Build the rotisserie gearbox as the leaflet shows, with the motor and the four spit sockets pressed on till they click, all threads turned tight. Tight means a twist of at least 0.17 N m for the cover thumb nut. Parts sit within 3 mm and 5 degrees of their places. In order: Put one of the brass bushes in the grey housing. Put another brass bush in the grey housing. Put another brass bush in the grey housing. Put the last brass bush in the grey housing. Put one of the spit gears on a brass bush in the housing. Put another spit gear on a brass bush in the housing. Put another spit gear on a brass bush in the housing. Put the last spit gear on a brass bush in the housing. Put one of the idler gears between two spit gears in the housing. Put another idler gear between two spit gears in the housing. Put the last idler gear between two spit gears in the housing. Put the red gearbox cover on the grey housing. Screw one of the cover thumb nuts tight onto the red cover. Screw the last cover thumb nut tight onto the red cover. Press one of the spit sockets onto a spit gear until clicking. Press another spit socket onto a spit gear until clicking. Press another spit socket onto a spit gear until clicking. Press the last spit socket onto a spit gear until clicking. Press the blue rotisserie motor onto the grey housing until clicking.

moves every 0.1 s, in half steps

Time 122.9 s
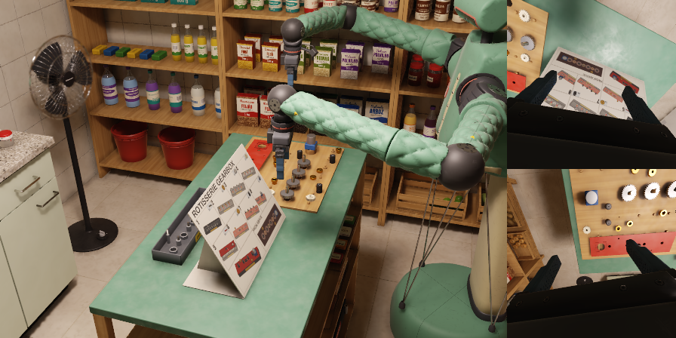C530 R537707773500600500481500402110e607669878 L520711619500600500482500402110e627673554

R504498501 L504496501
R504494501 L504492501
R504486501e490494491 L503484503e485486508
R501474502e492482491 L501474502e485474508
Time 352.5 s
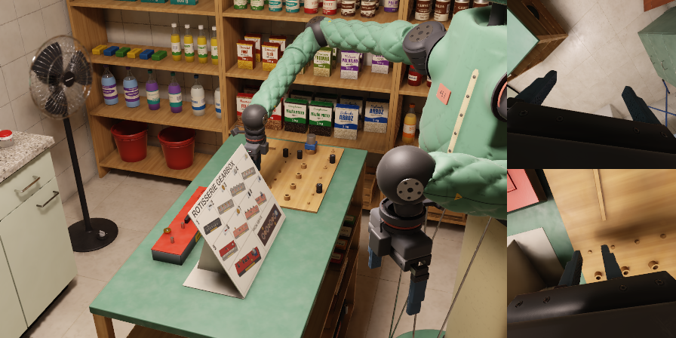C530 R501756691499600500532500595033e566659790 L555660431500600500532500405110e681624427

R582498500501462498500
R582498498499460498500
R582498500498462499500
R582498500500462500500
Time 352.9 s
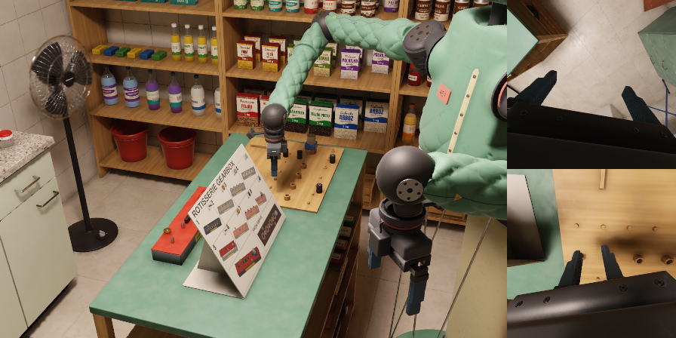C530 R518756690500600500504500600033e572655794 L555661431500600500532500405110e681624427

R582498500500462500500
R580500497500462500500
R582500500500462500500
R584502498501460498500
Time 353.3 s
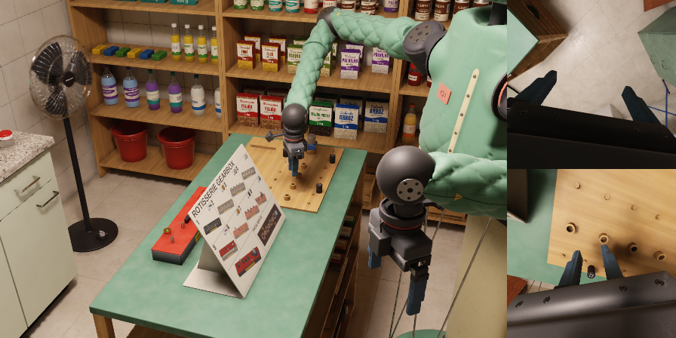C530 R532756690499600500480499598033e578652797 L555661431500600500532500405110e681624427

R582504498501460498500
R580508499500462500500
R577514500498464499500
R571520501498468499500
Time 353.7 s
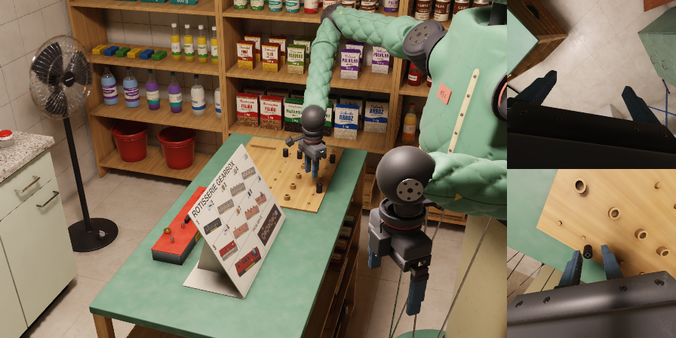C530 R551759689500600500451500587033e582650799 L555661431500600500532500405110e681624427

R554528500500474500500
R532530499500484500500
R516520501
R506506502
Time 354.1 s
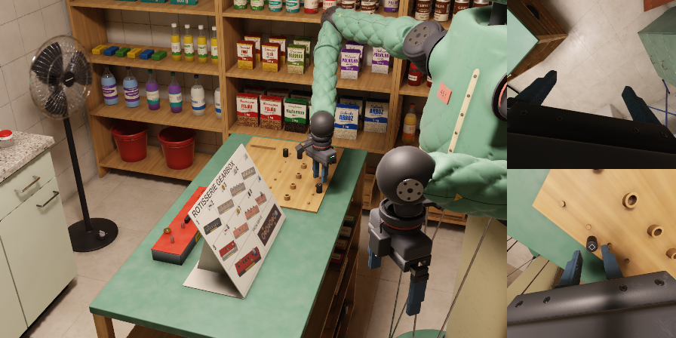C530 R556763689500600500443500582033e582652799 L555661431500600500532500405110e681624427

hold
hold
R501510502500496500500
R499524502500492500500
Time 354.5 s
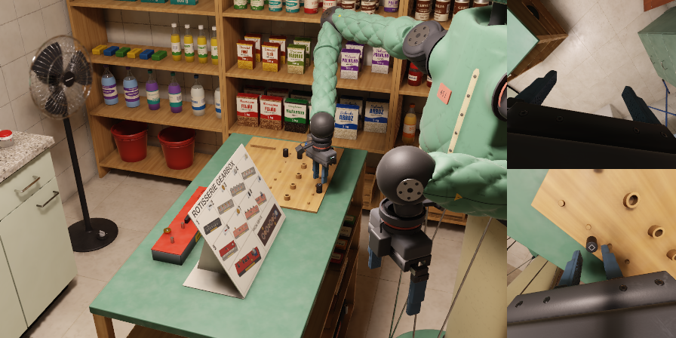C530 R556765689500600500441500581033e581652799 L555661431500600500532500405110e681624427

R499534502
R499536502500496500500
R501530502
R502522501
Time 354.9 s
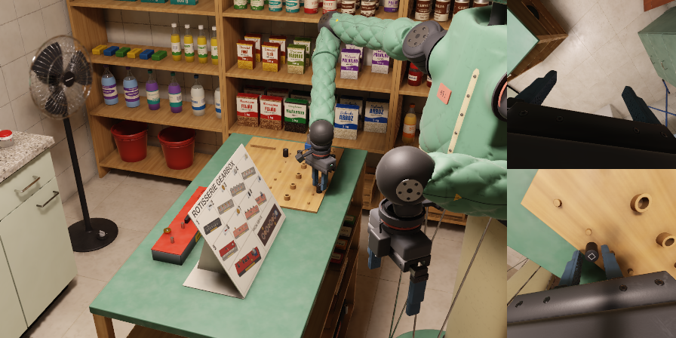C530 R556772689500600500439500579033e579656797 L555661431500600500532500405110e681624427

R501510502
hold
hold
R502498501500500500467
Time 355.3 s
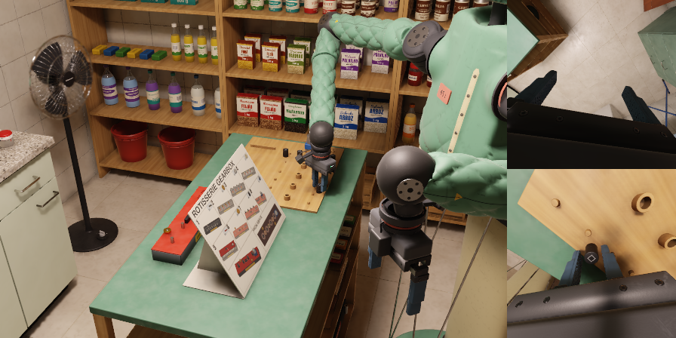C530 R556773689500600500439500579033e579657797 L555661431500600500532500405110e681624427

hold
hold
hold
hold
hold
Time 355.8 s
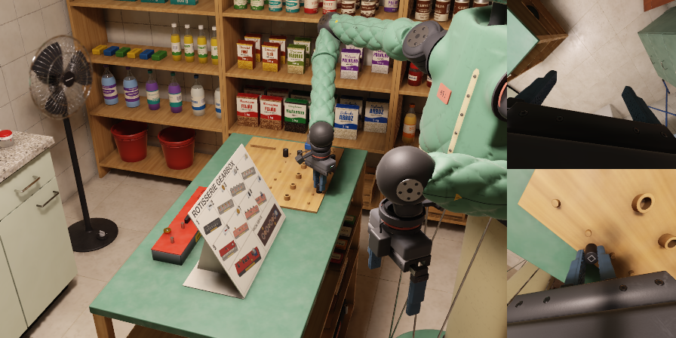C530 R556773689500600500439500579021e579657797 L555661431500600500532500405110e681624427

R499474502
R493452504
R462438507
R430442510
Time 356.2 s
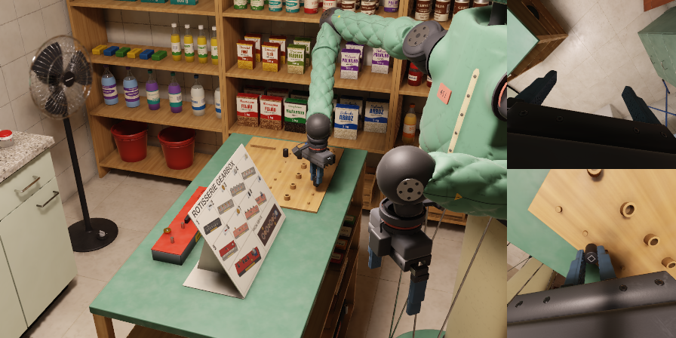C530 R551764690500600500439500579021e581653798 L556661431500600500532500405110e681624427

R402450514500498500500
R393462516
R389472515500498500500
R390476517e467506484
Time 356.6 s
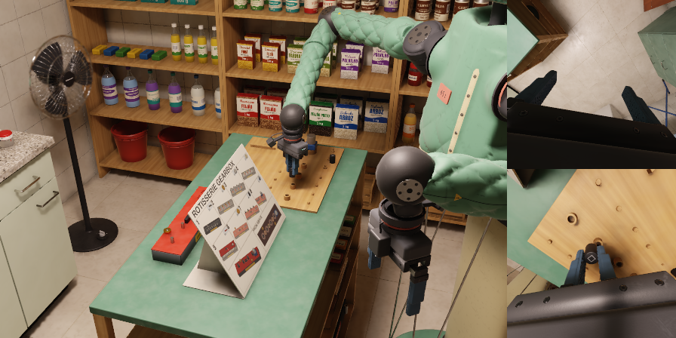C530 R529757692500600500438500579021e579652798 L555661431500600500532500405110e681624427

R390476519500498500500
R384474517499498502500
R387476516
R392478513501498502500
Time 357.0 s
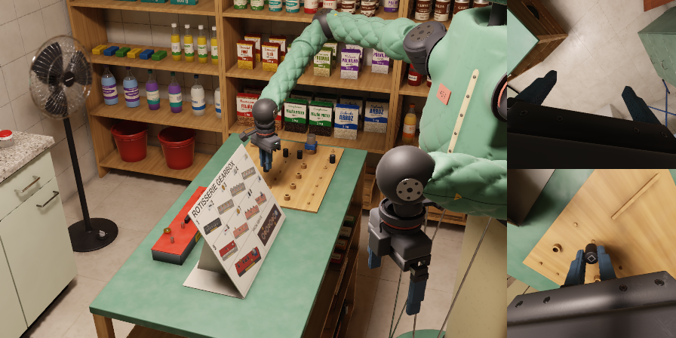C530 R506752696500600500437500578021e573653795 L555661431500600500532500405110e681624427

R389476506
R388478497500498500500
R389480485500498500500
R394480472499496502500
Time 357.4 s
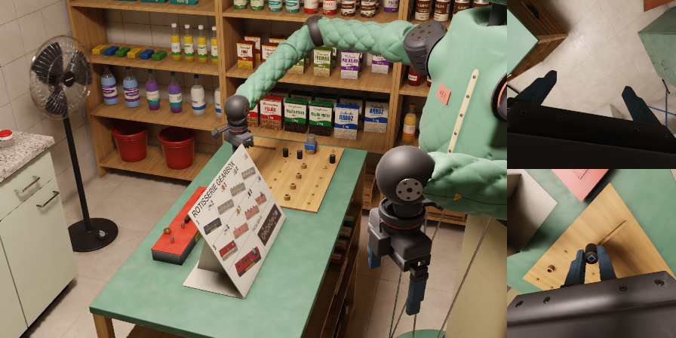C530 R482748694501600500436500577021e563658788 L555661431500600500532500405110e681624427

R400482457e421530436
R409484443501498502500
R416486426501498502500
R429490418
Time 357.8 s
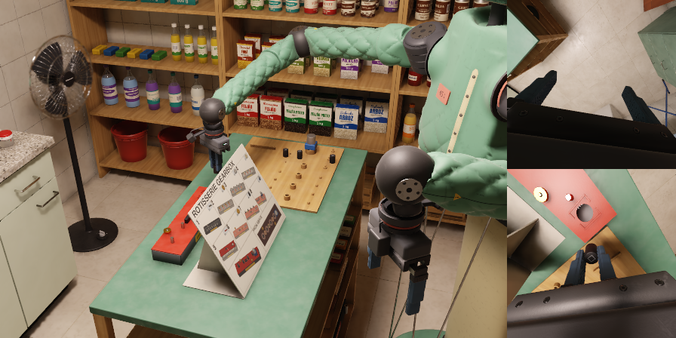C530 R463746681500600500435500576021e548663776 L555661431500600500532500405110e681624427

R438492408500498500500
R448492403
R454494396499498502500
R460496396499498502500e431520404
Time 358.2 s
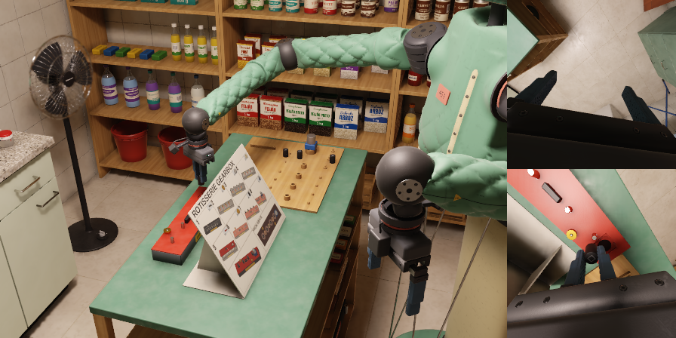C530 R453745663500600500434500575021e534669759 L555661431500600500532500405110e681624427

R463498393499496502500
R463496395
R465498395
R462496392500498500500
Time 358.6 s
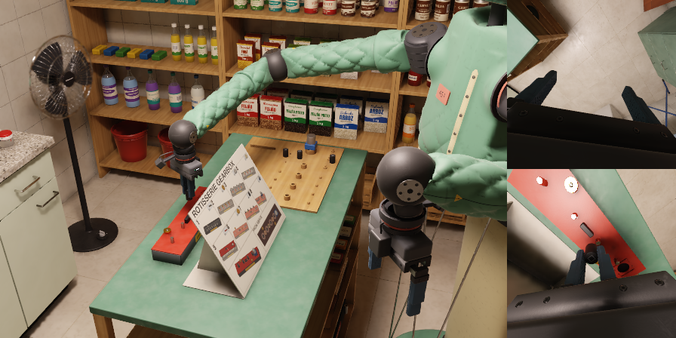C530 R444745638500600500433500574021e522672740 L555661431500600500532500405110e682624427

R463500395
R462502397499498502500
R465508402499498502500
R469512409
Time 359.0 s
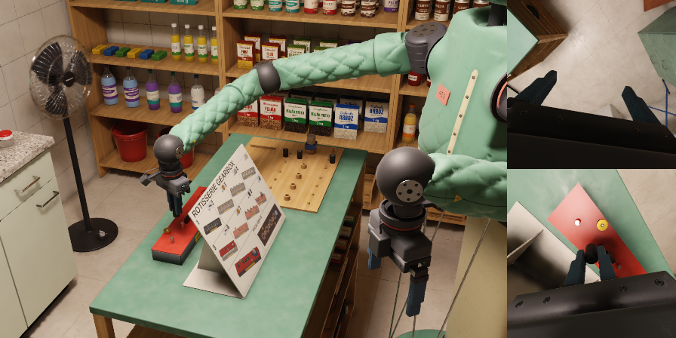C530 R437746618500600500431500573021e514675719 L555661431500600500532500405110e682624427

R477520432
R487522461
R496516486
hold
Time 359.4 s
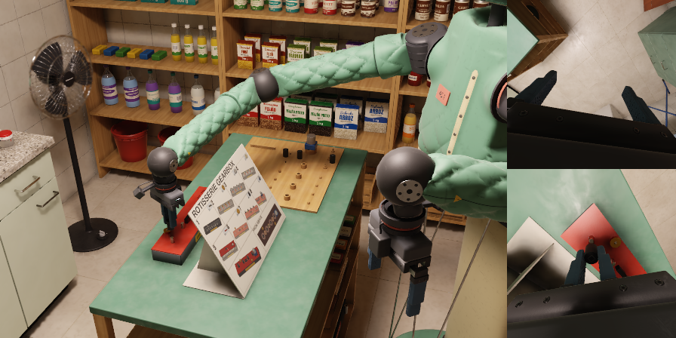C530 R433751608500600500431500573021e511678708 L555661431500600500532500405110e682624427

hold
hold
R500516500
R500534500
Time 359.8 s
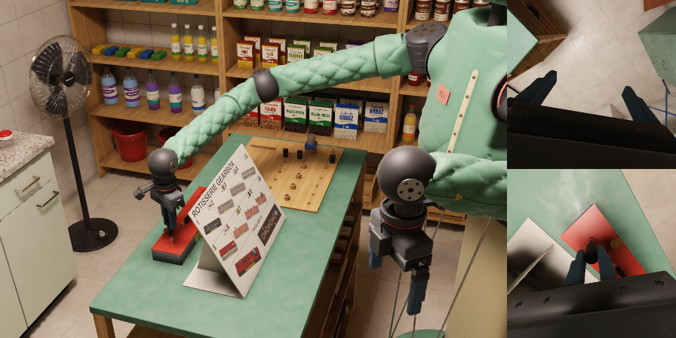C530 R433753608500600500431500573021e511678708 L556661431500600500532500405110e682624427

R501538502
R501530504
R501524504
R503516503
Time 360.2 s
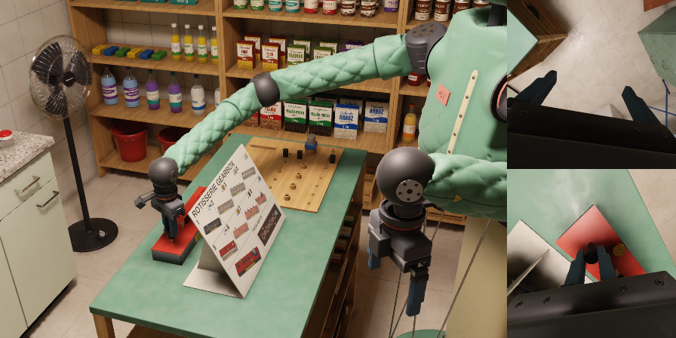C530 R433760608500600500431500573021e512681706 L555661431500600500532500405110e682624427

R503506503
hold
hold
R501504502
R501510502
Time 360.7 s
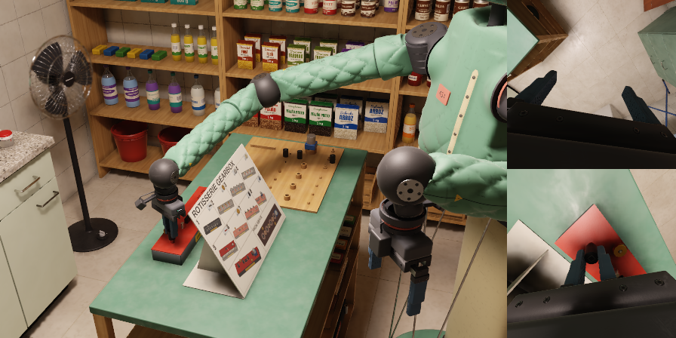C530 R433760608500600500431500573021e512682706 L555661431500600500532500405110e682624427

R501514502
R501516502
R501516502
R501518502
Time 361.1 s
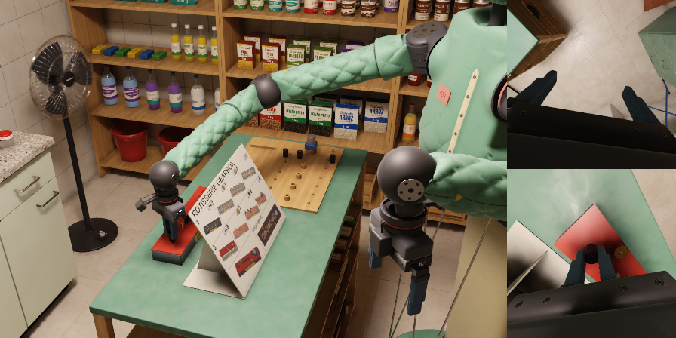C530 R433762608500600500431500573021e512683705 L556661431500600500532500405110e682624427

R501520502
R501516502
hold
hold
R501508502
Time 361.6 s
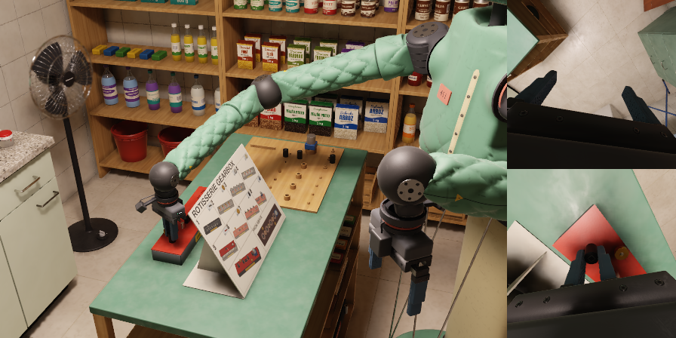C530 R433763608500600500431500573021e512683705 L556661431500600500532500405110e681624427

R501502502
R501496502
R501490502
R501486502
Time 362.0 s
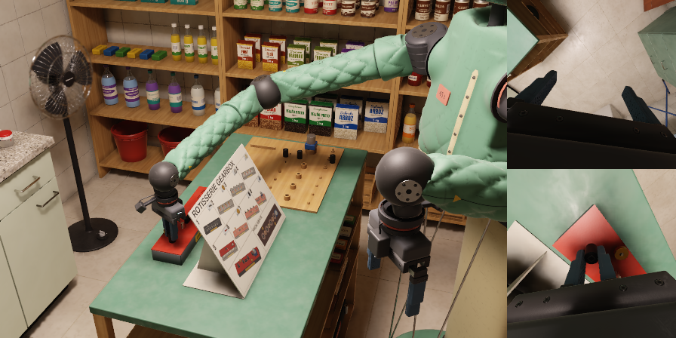C530 R433763608501600500431500573021e512683705 L555661431500600500532500405110e681624427

R501484502
hold
R501490502
hold
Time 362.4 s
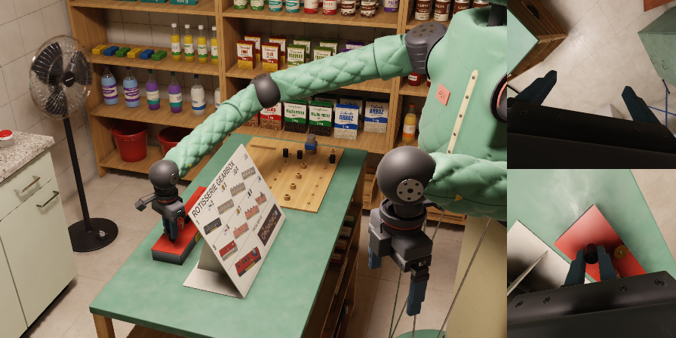C530 R433761608500600500431500573021e512682706 L555661431500600500532500405110e682624427

hold
R501500502
R501504502
R501510502
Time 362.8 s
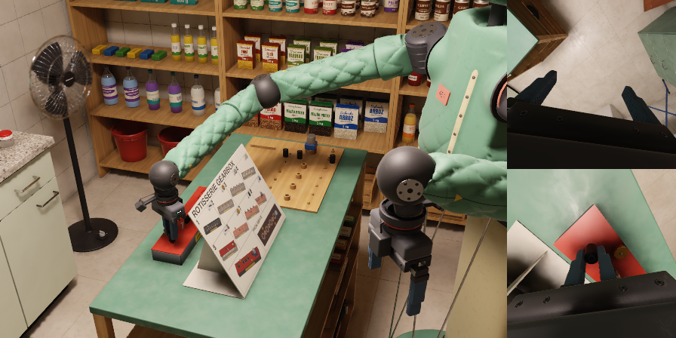C530 R433762608500600500431500573021e512683706 L555661431500600500532500405110e682624427

R501510502
R501506502
R501504502500500500512
hold
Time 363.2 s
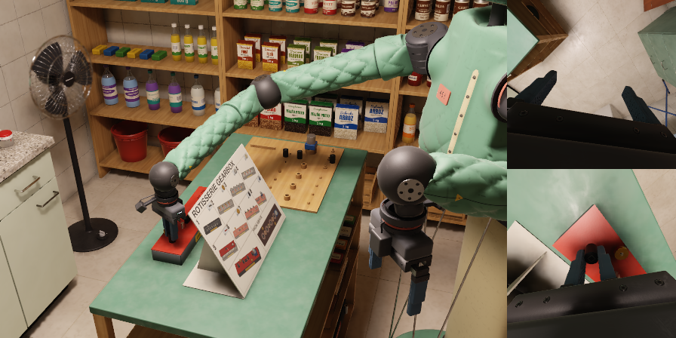C530 R433763608500600500431500573022e512683705 L556661431500600500532500405110e682624427

hold
hold
R503494503
R503474503
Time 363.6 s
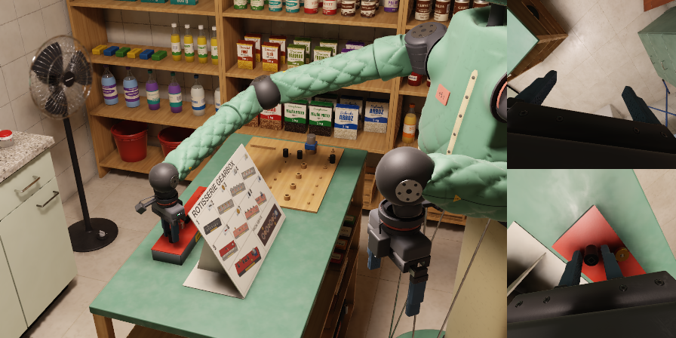C530 R433764608500600500431500573033e512683705 L555661431500600500532500405110e682624427

R506452508
R515440534500498500500
R528442565500496500500
R540462589500496500500
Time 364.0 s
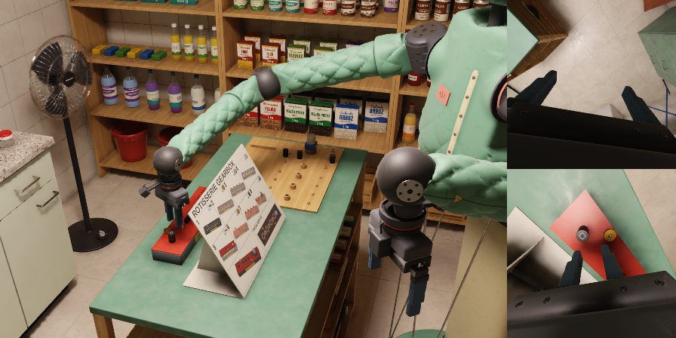C530 R436752616500600500430499572033e513679714 L555661431500600500532500405110e682624427

R547478602498494499500
R549492607
R549496607501494498500
R548498602501494498500
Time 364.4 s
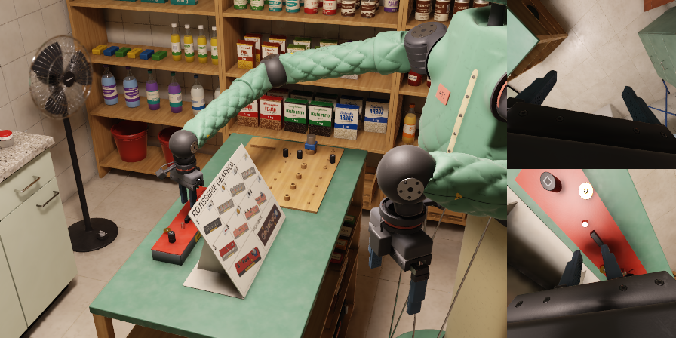C530 R445751634499600500428500569033e521676735 L556660431500600500532500405110e682624427

R548498604501494498500
R548498604500496500500
R549498607500496500500e546480577
R550498603500494500500e547476573
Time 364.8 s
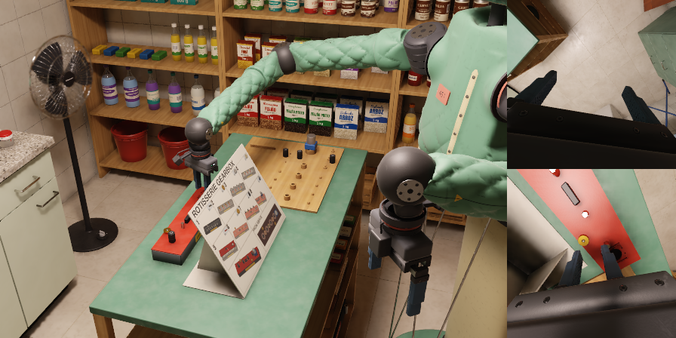C530 R456750658499600500425499566033e532672755 L555661431500600500532500405110e682624427

R551500601501494498500
R555500602501496498500
R557498601499496498500
R558496597498494499500
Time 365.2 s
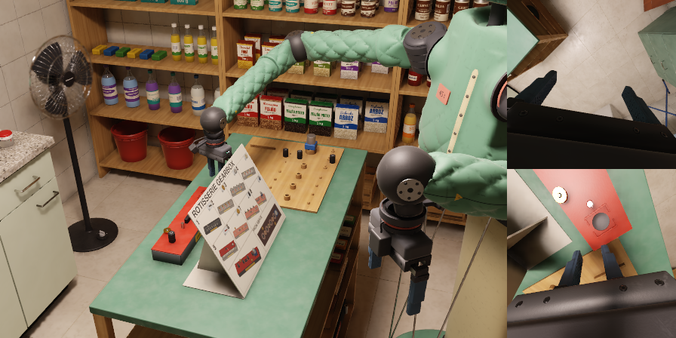C530 R467750678500600500423500563033e544666771 L555661431500600500532500405110e682624427

R562498600500494500500
R565500597
R563498590500496500500
R565498591501494498500
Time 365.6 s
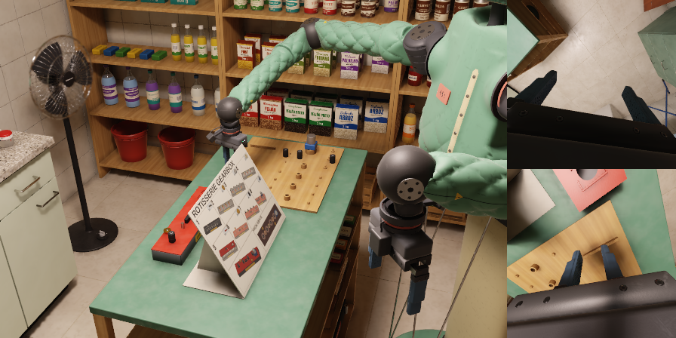C530 R480751698499600500420499560033e560659786 L555660431500600500532500405110e681624427

R568498592501494498500
R571498588500494500500
R571498588500496500500
R574498587500496500500
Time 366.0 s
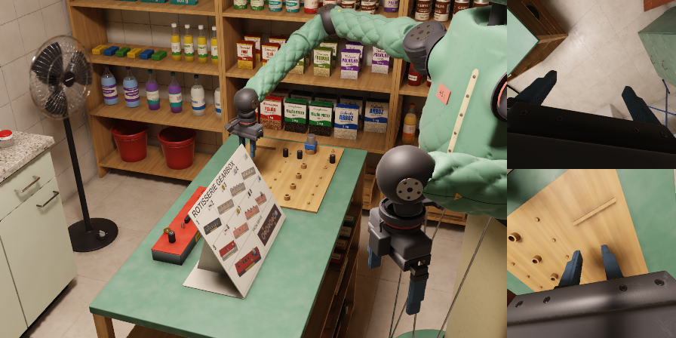C530 R492751714499600500418499558033e577649797 L555660431500600500532500405110e681624427

R574498587498494499500
R574498587
R573498585501496498500
R575500583501494498500
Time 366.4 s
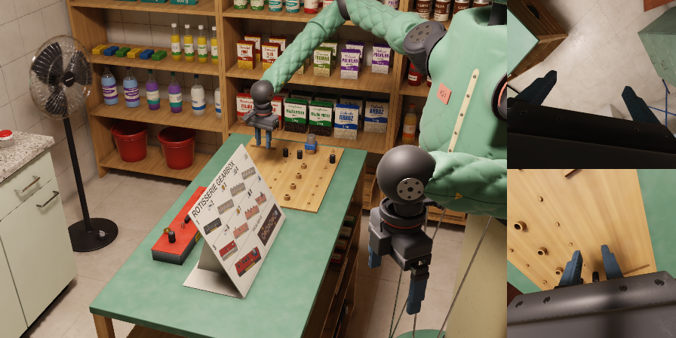C530 R509751734500600500416500554033e593638804 L555660431500600500532500405110e681624427

R575500585500494500500e571456519
R573506585500496500500
R571516582500496500500
R567534577501496498500
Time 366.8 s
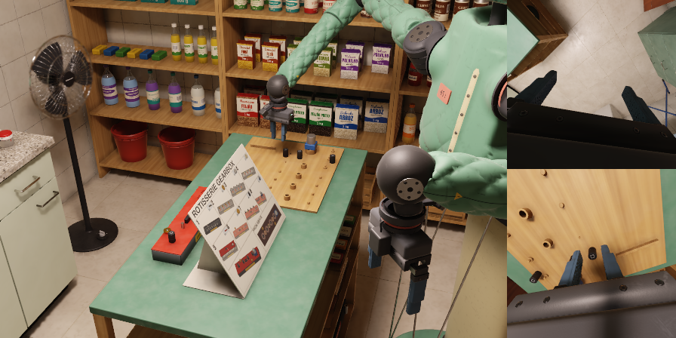C530 R524754751500600500414500551033e609627808 L555660431500600500532500405110e681624427

R553546560500496500500
R533550537
R516542517500498500500
R505524504
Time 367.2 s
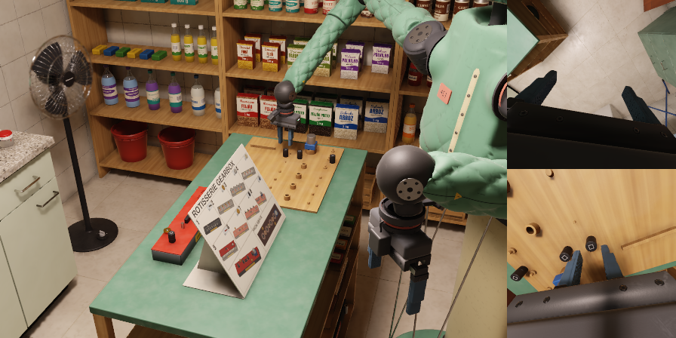C530 R529763758500600500413500550033e611625808 L555661431500600500532500405110e680624427

hold
hold
hold
hold
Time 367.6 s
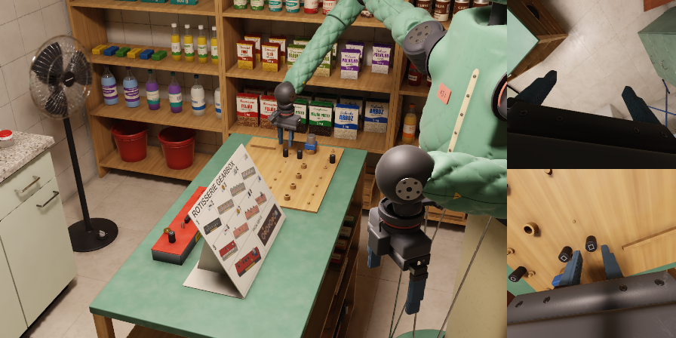C530 R530764758500600500413500550033e611625808 L555660431500600500532500405110e681624427

hold
hold
R499496498
hold
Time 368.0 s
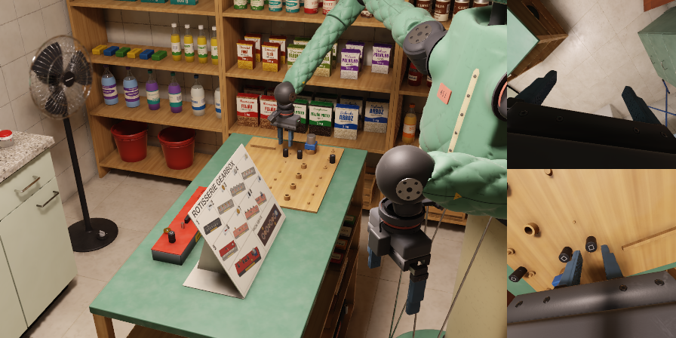C530 R529764758500600500413500550033e610625808 L555661431500600500532500405110e681624427

hold
hold
R504520499500498500500
R506542500
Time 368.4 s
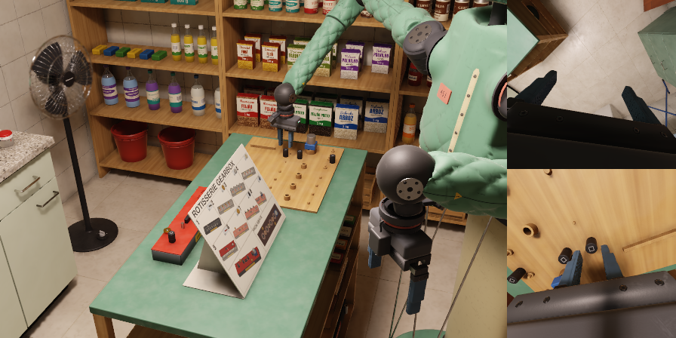C530 R530766758500600500413500549033e610626808 L555660431500600500532500405110e681624427

R504548499500498500500
R502538501
R501520502
hold
